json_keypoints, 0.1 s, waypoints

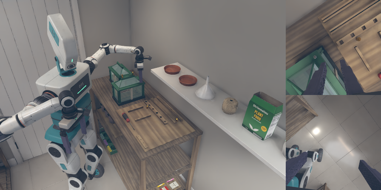R 320 -349 342, 0 0 -100, 0 -100 0, 128. L 356 533 214, 6 -2 -100, 38 -92 4, 34. Base. Camera 888 -999 1159, -26 79 -56, 95 32 0
{"right": {"points": [320.3, -348.7, 462.0, 320.4, -274.8, 342.0, 320.3, -422.8, 342.1]}, "left": {"points": [349.0, 535.3, 333.7, 366.0, 508.2, 214.9, 345.3, 558.5, 213.0]}, "base": [0.0, 0.0, 0.000]}

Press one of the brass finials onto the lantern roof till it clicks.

{"right": {"points": [319.8, -349.1, 462.0, 319.9, -275.2, 342.0, 319.8, -423.2, 342.0]}, "left": {"points": [391.0, 491.0, 273.0, 410.2, 467.2, 153.7, 380.3, 512.7, 152.3]}, "base": [0.1, -0.1, -0.001]}
